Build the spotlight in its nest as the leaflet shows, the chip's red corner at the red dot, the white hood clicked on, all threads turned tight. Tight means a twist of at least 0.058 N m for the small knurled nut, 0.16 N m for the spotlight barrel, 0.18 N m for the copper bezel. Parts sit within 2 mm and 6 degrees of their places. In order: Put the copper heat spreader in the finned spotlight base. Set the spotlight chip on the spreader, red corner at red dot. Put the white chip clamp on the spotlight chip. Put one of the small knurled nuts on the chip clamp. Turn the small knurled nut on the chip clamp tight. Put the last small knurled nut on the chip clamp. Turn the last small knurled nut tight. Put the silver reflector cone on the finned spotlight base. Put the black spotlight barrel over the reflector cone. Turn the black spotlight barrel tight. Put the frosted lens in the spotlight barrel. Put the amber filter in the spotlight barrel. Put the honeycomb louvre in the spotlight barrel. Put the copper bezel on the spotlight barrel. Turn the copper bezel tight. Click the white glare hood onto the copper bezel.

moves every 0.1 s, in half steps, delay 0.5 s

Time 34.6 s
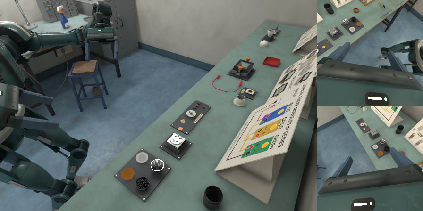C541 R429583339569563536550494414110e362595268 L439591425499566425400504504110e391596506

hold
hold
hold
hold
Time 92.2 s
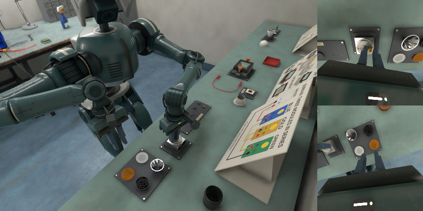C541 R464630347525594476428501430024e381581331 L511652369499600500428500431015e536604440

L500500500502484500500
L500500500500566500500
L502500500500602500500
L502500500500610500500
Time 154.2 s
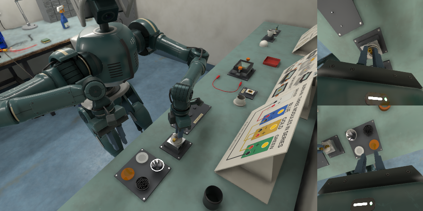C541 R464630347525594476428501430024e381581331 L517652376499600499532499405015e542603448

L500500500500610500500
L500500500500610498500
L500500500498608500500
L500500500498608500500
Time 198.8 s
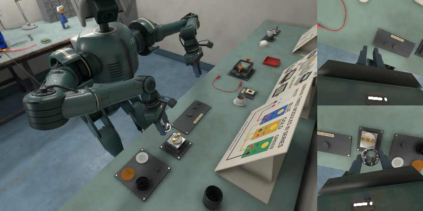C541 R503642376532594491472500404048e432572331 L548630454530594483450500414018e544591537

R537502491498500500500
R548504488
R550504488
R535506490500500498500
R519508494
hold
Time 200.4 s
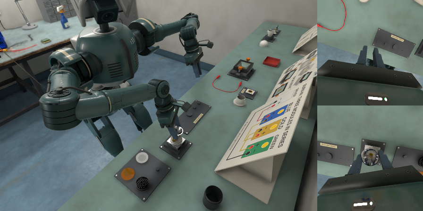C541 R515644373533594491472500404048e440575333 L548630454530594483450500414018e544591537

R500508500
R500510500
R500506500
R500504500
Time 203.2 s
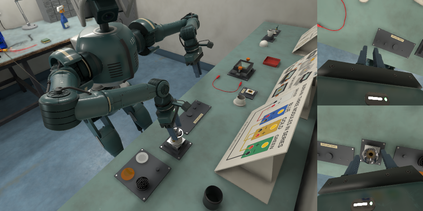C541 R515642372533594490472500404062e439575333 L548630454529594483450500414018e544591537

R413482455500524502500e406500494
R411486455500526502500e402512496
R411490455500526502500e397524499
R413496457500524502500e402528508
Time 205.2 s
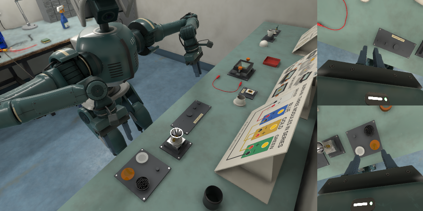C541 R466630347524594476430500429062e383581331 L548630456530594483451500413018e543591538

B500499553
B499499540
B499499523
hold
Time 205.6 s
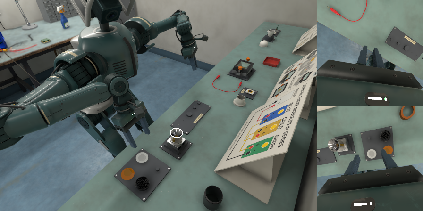C541 R484630354528594481443500418062e403581324 L545630475532594489467500406018e529591553

hold
hold
hold
R512506485502500502508
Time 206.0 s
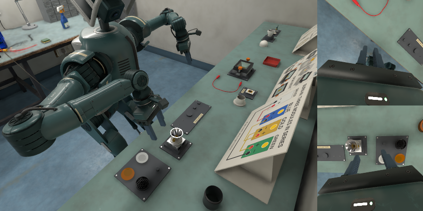C541 R498630362530594485456500410062e424581320 L541630491534594493481500402018e511591567

R524512469503500506500
R541516449505500509500
R553518432505500511500
R560518423504500513500
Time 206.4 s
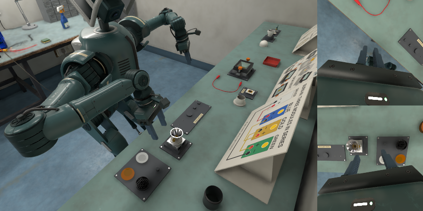C541 R498630362531594485456500410062e426581319 L541630491534594494482500402018e509591568

R562518423506500513500
R562518423506500513500e552486506
R562518421506500515500
R562520421506500515500
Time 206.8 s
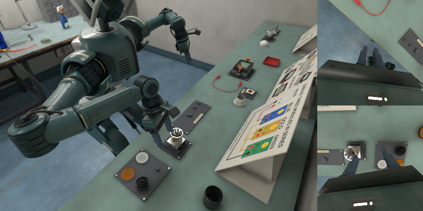C541 R505633353526596488456500410070e427582319 L541630491534594494482500402018e509591568

R560526425506500513500
R550530436506500513500
R541534449505500511500
R526532469503500508500
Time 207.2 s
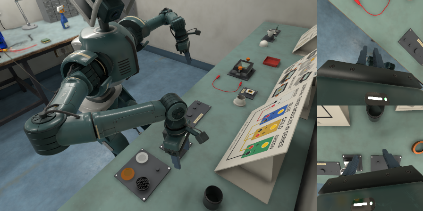C541 R518637336515599493456500410070e436580320 L541630491534594494482500402018e509591568

R512526485501500506500
R503514494
R500504500500500500500
hold
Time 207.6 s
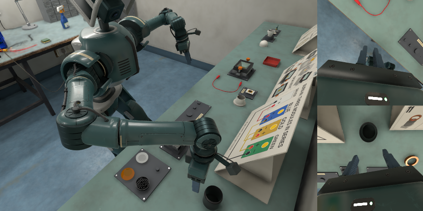C541 R530643321504600499456500410070e451580323 L541630491534594494482500402018e509591568

hold
hold
hold
hold
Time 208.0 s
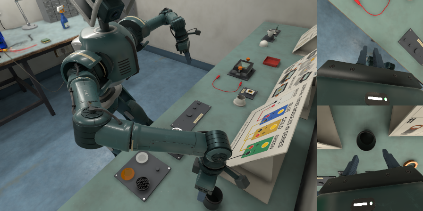C541 R532648318500600500456500410070e458583325 L541630491534594494482500402018e509591568

R515506494
R530512490
R536516488500500498500
R534516488
R521520493
R510524497
R502528498498500498500
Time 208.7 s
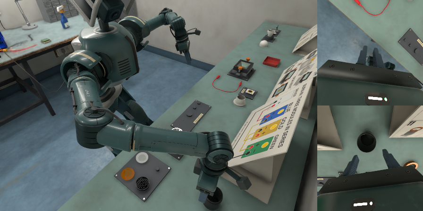C541 R534648317500600500456500410070e460583326 L541630491534594494482500402018e509591568

R500530500
R500526500
R500520500
R500512500
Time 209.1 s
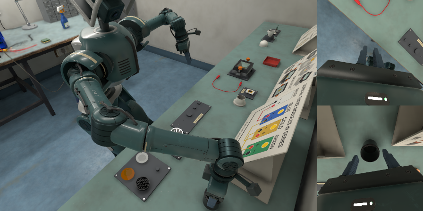C541 R540653315501600500456501410070e467586329 L541630491534594494482500402018e509591568

hold
R500500500
R500500500500500500484
hold
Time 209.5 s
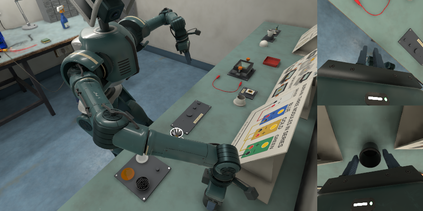C541 R540658315502600500456500410070e467588329 L541630491534594494482500402018e509591568

hold
hold
hold
hold
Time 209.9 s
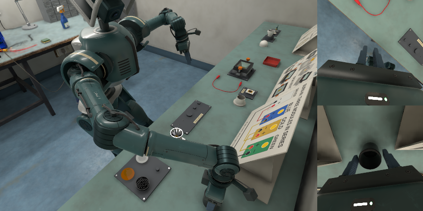C541 R540660315502600500456500410070e467589329 L541630491534594494482500402018e509591568

R500480502
R497460506
R491438523500496500500
R487426543500492500500e477458491
R478426562500486502500e471454492
R473436575502482502500
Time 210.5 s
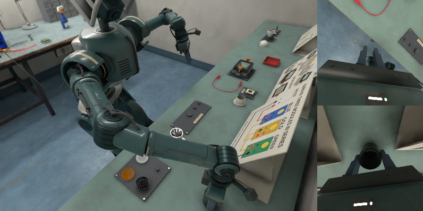C541 R540660315502600500456500410057e468589330 L541630491534594494482500402018e509591568

R470448583502478502500
R469454587502476502500
R469460589502476502500
R468464593502476500500
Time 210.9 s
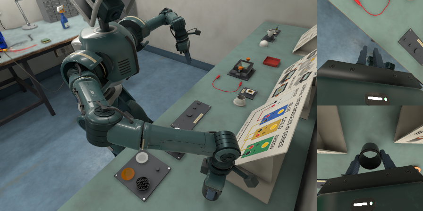C541 R539647320502600499459500409057e464583328 L541630491534594494482500402018e509591568

R468466593500474500500
R468470595500474502500
R468474597502476502500e511476511
R466478597502476502500e513478512
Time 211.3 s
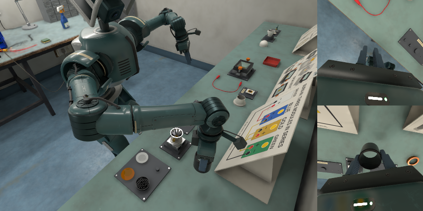C541 R532635338501600499474500403057e458576326 L541630491534594494482500402018e509591568

R466482595502474500500e518476516
R468486593502476500500e524480519
R471490585502478502500
R475498571500480502500
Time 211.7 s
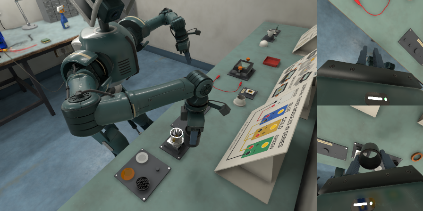C541 R525627358501600499493499400057e457572327 L541630491534594494482500402018e509591568

R482504550500484500500
R488508529502488500500
R494506513
hold
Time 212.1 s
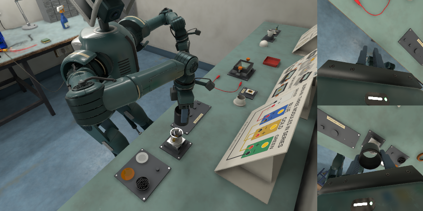C541 R518623379501600500511500401057e460567330 L541630491534594494482500402018e509591568

hold
hold
B500498496
B498493484
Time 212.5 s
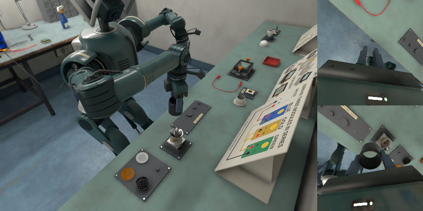C541 R514624390500600500524500403057e465566333 L541630491534594494482500402018e509591568

R500500498 B496486467
B494480451
B493476441
B492474436
B492473435
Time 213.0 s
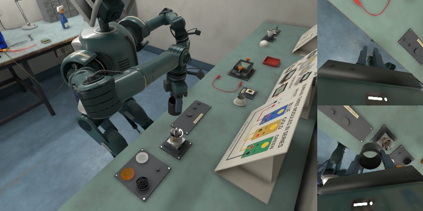C541 R513624391500600500524500403057e465566333 L541630490534594493481500402018e510591567

B493475439
B494479448
B496485462
B498491479
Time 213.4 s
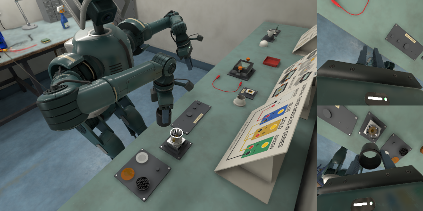C541 R499624374500600500511500401057e443566323 L540630469532594489468500405018e519591549

hold
hold
hold
hold
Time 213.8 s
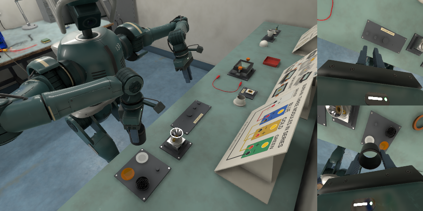C541 R476624353500600501492501400057e412566315 L534630439530594484451500413018e529591523

hold
R515502510
R532506522
R552510535
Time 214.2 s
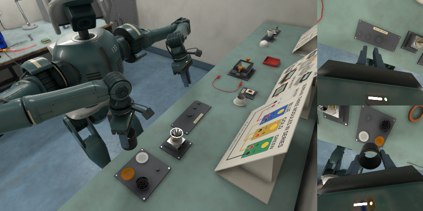C541 R471624350500600500489500401057e406566314 L532630434529594482448500415018e530591517

R567512545
R576512552
R580510554
R578512554500498498500
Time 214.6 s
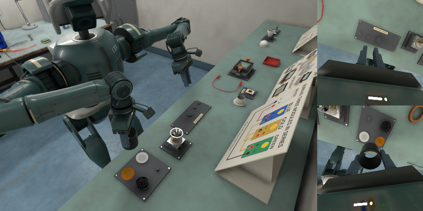C541 R472624351500600500488500401057e407566314 L532630434529594482448500415018e530591517

R576514552e576502550
R567520545
R554522535
R534522522
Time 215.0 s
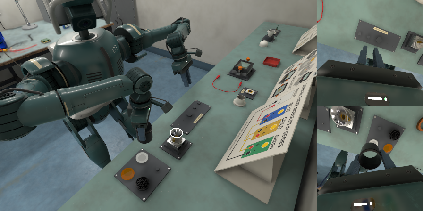C541 R486627360500600500489500401057e424566319 L532630434529594482448500415018e530591517

R517520510
R506512503
hold
hold
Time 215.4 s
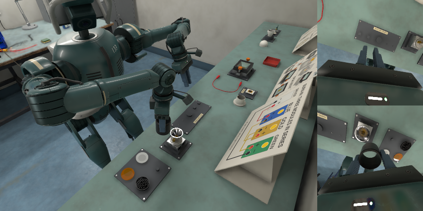C541 R503630372500600500489500401057e441567330 L532630434529594482448500415018e530591517

hold
hold
hold
hold
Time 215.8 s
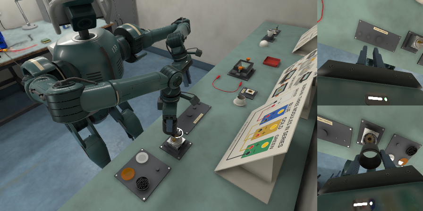C541 R508634375500600501489501401057e446569333 L532630434529594482448500415018e530591517

R510500497
R523502495498500500500
R529506495498500498500
R529506495
R521506496498500498500
R510508497498500498500
R502506498
